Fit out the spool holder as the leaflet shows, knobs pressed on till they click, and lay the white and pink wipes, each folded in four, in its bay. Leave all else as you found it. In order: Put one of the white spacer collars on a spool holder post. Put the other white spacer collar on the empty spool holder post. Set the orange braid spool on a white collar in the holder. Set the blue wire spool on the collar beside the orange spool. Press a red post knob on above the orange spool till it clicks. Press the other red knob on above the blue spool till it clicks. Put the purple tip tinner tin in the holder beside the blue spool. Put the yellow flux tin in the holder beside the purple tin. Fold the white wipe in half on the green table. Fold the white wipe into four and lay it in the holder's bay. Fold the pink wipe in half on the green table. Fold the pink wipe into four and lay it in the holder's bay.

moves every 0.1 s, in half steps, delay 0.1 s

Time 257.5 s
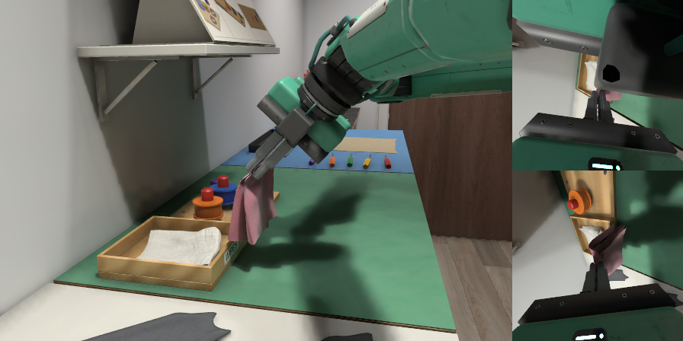C514 R501543421428568484570569481002e578516517 L498542408435571528569570481003e545489303

R391494499507500525500e483524458 L395494495505500524500
R391494517505500522500e486504469 L395494513504498518500
R395496527504500518500e489500475 L398496525504498516500
R397496533504500516500e489498473 L399496531504500514500
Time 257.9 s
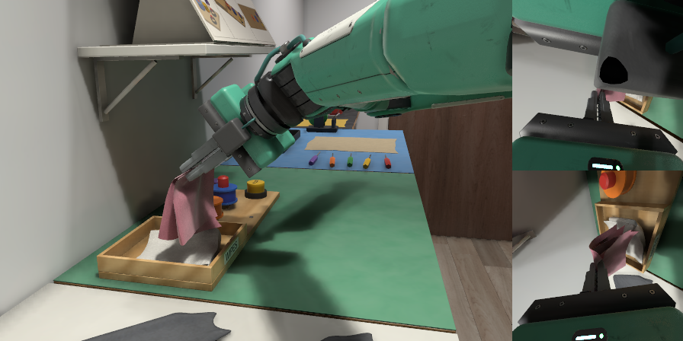C514 R478543421418556486558580485002e574522507 L474541407425559530557581485003e545493302

R395496533504500514500e488500467 L397496531504500514500
R397496533502500514500e485498462 L399496531504500514500
R399502533502502514500e484498454 L403500530504500514500
R409508531504502514500 L413508529503500512500
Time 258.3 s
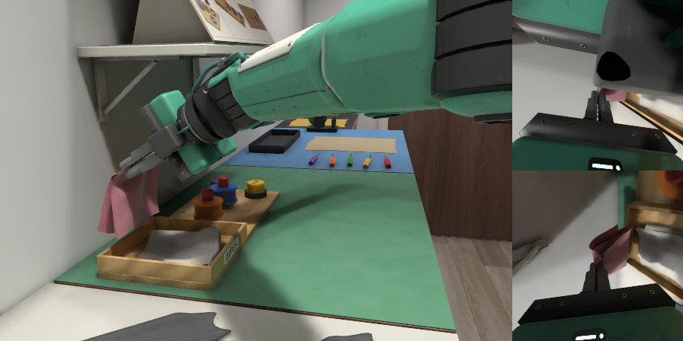C514 R455543427413548487550586487002e571521500 L452541413420551532549586486003e540497313

R452534520 L454534518
R503558506500500500500 L502558504500500498500
R548550494497500490500 L549550492499500490500
R575528487496500484500e512514531 L577528485498500486500
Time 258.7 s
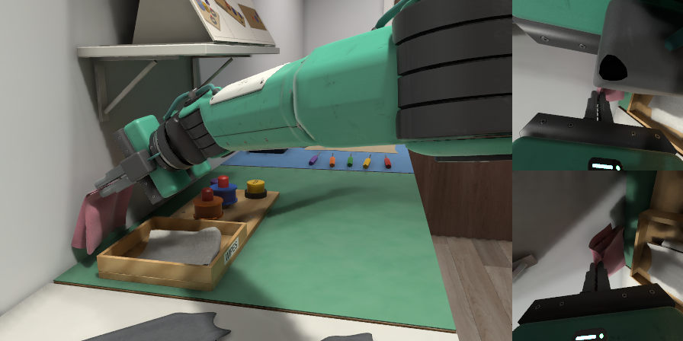C514 R448552429412546488547587488002e569525494 L445550415419549532547587487003e538503320

R584522482495500476500e510502529 L584522482495498478500
R580526482492500471500e507500521 L578524480492498471500e505474479
R570530483492500467500 L570528483490500465500e505474489
R565532484490500465500 L565532486489500463500e503476496
